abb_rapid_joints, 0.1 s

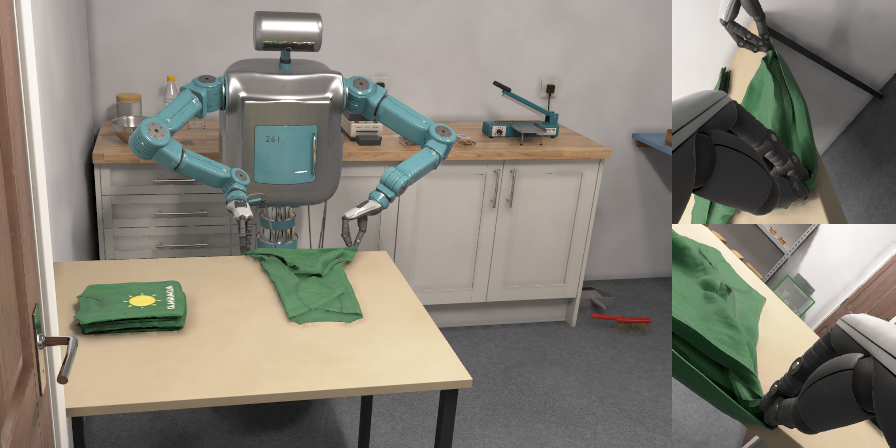R joints 83 39 -126 126 -11 -87 118, 465 -160 23, 43 -1 -90, 90 -1 43, 0, tips 12 42 125, 21 45 124, 5 52 126. L joints 62 53 -78 104 88 -34 -54, 484 144 21, 30 -12 -94, -6 99 -15, 0, tips 14 -39 125, 23 -48 125, 5 -48 126. Torso joints 277. Base. Camera 2483 -382 856, -91 22 -35, 21 98 5
T_ROB_R: MoveAbsJ [83.4,39.4,-125.7,126.2,-10.9,-87.2,118.2], vmax, fine, tool0;
T_ROB_R: g_MoveTo 0.0;
T_ROB_R: Set_thumb [11.8,41.8,124.7];
T_ROB_R: Set_index [20.8,45.1,123.8];
T_ROB_R: Set_middle [4.6,51.7,126.0];
T_ROB_L: MoveAbsJ [62.5,53.3,-77.5,104.0,88.3,-34.1,-54.4], vmax, fine, tool0;
T_ROB_L: g_MoveTo 0.0;
T_ROB_L: Set_thumb [14.3,-39.1,124.9];
T_ROB_L: Set_index [22.6,-48.4,125.0];
T_ROB_L: Set_middle [5.5,-47.7,125.6];
Set_torso [276.6];
Set_base [0.0,0.0,0.0];

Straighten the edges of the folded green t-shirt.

T_ROB_R: MoveAbsJ [83.6,39.6,-125.7,126.3,-10.8,-87.0,118.1], vmax, fine, tool0;
T_ROB_R: g_MoveTo 10.8;
T_ROB_R: Set_thumb [14.8,29.8,123.7];
T_ROB_R: Set_index [21.8,64.1,125.8];
T_ROB_R: Set_middle [3.6,66.7,125.0];
T_ROB_L: MoveAbsJ [62.4,53.6,-77.4,104.0,88.7,-34.1,-54.8], vmax, fine, tool0;
T_ROB_L: g_MoveTo 9.9;
T_ROB_L: Set_thumb [15.3,-29.1,123.9];
T_ROB_L: Set_index [22.6,-66.4,127.0];
T_ROB_L: Set_middle [4.5,-62.7,125.6];
Set_base [0.1,0.0,0.0];
